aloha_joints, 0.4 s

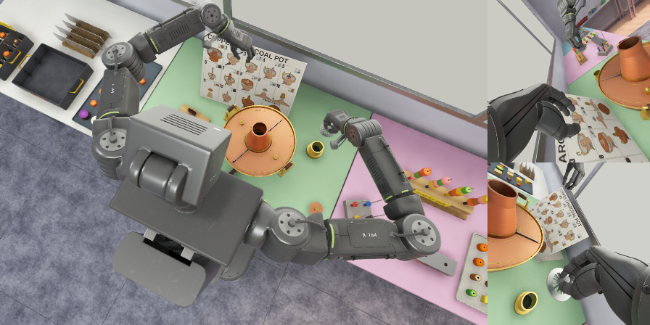R joints 64 69 -80 110 79 -43 -5, 492 -240 292, 1 -1 -100, 70 71 0, 4, tips 13 29 104, 20 46 106, 5 46 105, -8 35 47, -18 35 42. L joints 69 39 -70 75 105 -63 -53, 588 135 333, 2 -9 -100, -21 97 -9, 21, tips 13 -23 105, 20 -56 106, 5 -56 105, -9 -34 55, -18 -33 50. Torso joints 902. Base. Camera 24 -140 1228, 24 12 -96, 43 -90 0
[1.211, 0.679, -1.226, 1.301, 1.836, -1.104, -0.922, 0.26, 0.013, -0.023, 0.105, 0.020, -0.056, 0.106, 0.005, -0.056, 0.105, -0.009, -0.034, 0.055, -0.018, -0.033, 0.050, 1.119, 1.200, -1.393, 1.923, 1.375, -0.749, -0.091, 0.05, 0.013, 0.029, 0.104, 0.020, 0.046, 0.106, 0.005, 0.046, 0.105, -0.008, 0.035, 0.047, -0.018, 0.035, 0.042, 0.902, 0.000, 0.000, 0.000]

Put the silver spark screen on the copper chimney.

[1.211, 0.679, -1.226, 1.302, 1.835, -1.104, -0.922, 0.26, 0.013, -0.022, 0.105, 0.020, -0.056, 0.106, 0.005, -0.056, 0.105, -0.009, -0.034, 0.054, -0.018, -0.033, 0.050, 1.180, 1.047, -1.406, 2.055, 1.473, -0.872, -0.274, 0.00, 0.014, 0.040, 0.100, 0.019, 0.041, 0.104, 0.005, 0.041, 0.103, -0.008, 0.036, 0.047, -0.018, 0.035, 0.042, 0.902, 0.000, 0.000, 0.000]
